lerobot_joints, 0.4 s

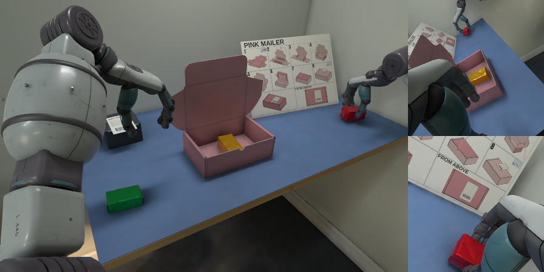R joints 66 50 -10 84 39 -78 20, 823 -603 47, -1 0 -100, 95 -32 -1, 40, tips 22 25 153, 30 85 155, 5 85 155. L joints 96 31 -33 77 86 -100 -51, 832 200 197, 1 0 -100, -6 100 0, 61, tips 21 -17 153, 30 -99 155, 6 -99 154. Torso joints 361. Base. Camera 252 357 541, 74 -40 -54, -47 -88 0
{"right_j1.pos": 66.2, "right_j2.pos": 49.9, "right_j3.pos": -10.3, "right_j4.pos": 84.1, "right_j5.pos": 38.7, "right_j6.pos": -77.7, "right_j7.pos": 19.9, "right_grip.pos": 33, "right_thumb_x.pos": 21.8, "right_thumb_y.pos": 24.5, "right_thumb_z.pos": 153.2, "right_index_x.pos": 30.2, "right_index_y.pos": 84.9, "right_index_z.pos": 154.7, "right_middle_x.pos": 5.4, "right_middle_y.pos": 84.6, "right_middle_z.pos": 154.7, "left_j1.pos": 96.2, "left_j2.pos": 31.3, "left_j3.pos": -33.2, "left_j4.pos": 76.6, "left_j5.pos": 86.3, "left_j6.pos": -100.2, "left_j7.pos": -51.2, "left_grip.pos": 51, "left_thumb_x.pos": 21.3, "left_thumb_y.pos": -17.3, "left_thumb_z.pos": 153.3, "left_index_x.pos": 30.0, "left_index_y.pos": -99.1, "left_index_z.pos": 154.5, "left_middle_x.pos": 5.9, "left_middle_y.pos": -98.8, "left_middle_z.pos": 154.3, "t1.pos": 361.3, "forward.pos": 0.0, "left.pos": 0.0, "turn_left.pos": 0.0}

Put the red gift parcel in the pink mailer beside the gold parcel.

{"right_j1.pos": 70.4, "right_j2.pos": 48.6, "right_j3.pos": -11.9, "right_j4.pos": 89.5, "right_j5.pos": 37.8, "right_j6.pos": -84.8, "right_j7.pos": 23.2, "right_grip.pos": 21, "right_thumb_x.pos": 23.2, "right_thumb_y.pos": 41.5, "right_thumb_z.pos": 150.1, "right_index_x.pos": 30.0, "right_index_y.pos": 76.9, "right_index_z.pos": 151.9, "right_middle_x.pos": 5.6, "right_middle_y.pos": 78.2, "right_middle_z.pos": 152.5, "left_j1.pos": 96.2, "left_j2.pos": 31.3, "left_j3.pos": -33.2, "left_j4.pos": 76.5, "left_j5.pos": 86.3, "left_j6.pos": -100.2, "left_j7.pos": -51.3, "left_grip.pos": 52, "left_thumb_x.pos": 21.3, "left_thumb_y.pos": -17.1, "left_thumb_z.pos": 153.3, "left_index_x.pos": 29.9, "left_index_y.pos": -99.1, "left_index_z.pos": 154.6, "left_middle_x.pos": 5.9, "left_middle_y.pos": -99.5, "left_middle_z.pos": 154.4, "t1.pos": 361.4, "forward.pos": 0.1, "left.pos": 0.0, "turn_left.pos": 0.0}
